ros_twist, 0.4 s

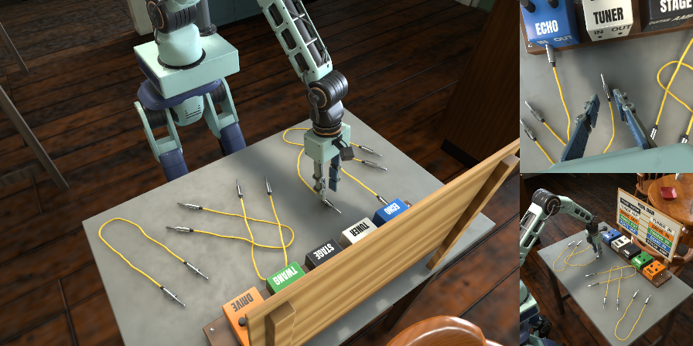R 613 112 60, 17 2 -99, 10 -100 0, 34. Base. Camera 1004 -338 769, -56 35 -75, 55 83 -2

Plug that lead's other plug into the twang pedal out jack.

twist: {linear: {x: 0.001, y: -0.002, z: -0.073}, angular: {x: 0.00, y: 0.00, z: 0.00}}
gripper: {position: 0.034}
cmd_vel: {linear: {x: 0.000, y: 0.000}, angular: {z: 0.000}}
